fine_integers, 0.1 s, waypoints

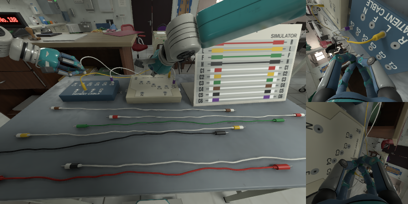R 577 -29 964, 72 25 -65, 67 -51 54, 1, tips 0 -2 120, 12 0 122, 0 13 122, -6 0 122. L 605 299 957, 49 -59 -64, -77 4 -63, 3, tips 0 5 122, 14 0 121, 0 -11 122, -4 0 121. Base. Head -2 41. Camera 160 -3 1150, 75 -3 -66, -4 -100 0
57723,-2882,96369,22731,14425,12047,128,0,-209,11997,1232,0,12169,0,1259,12172,-599,0,12223,60508,29936,95706,-17003,22388,-13142,335,0,544,12171,1369,0,12132,0,-1131,12158,-387,0,12140,0,0,0,-419,7217

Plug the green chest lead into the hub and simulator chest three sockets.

57632,-2977,93549,22722,14434,12040,0,0,1408,10777,-1478,0,10165,0,-1451,10164,2230,0,9804,60519,29932,93729,-17006,22395,-13141,0,0,-1392,10816,-1331,0,10226,0,1527,10152,2301,0,9845,-22,-4,10,-249,7116
